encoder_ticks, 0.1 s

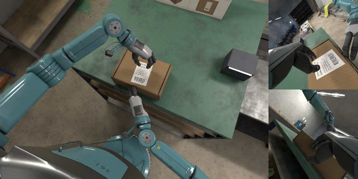R joints 25 34 -74 113 -54 -39 87, 412 0 43, 59 39 -71, 59 39 71, 34, tips 15 22 124, 21 72 126, 4 72 125. L joints 70 9 -57 59 84 -73 -45, 543 -8 124, -6 -5 -100, -10 99 -4, 26, tips 15 -26 124, 21 -67 125, 4 -67 126. Torso joints 360. Base. Camera 243 -131 707, 28 19 -94, 36 -93 -8
2328,2439,1210,3338,1432,1603,3037,34,15,22,124,21,72,126,4,72,125,2843,2153,1399,2721,3005,1213,1532,26,15,-26,124,21,-67,125,4,-67,126,360,0,0,2048

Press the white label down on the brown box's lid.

2343,2433,1220,3316,1445,1621,3043,34,15,23,124,21,72,126,5,71,126,2844,2153,1399,2720,3006,1213,1531,26,15,-26,124,21,-67,125,4,-67,126,359,0,0,2048
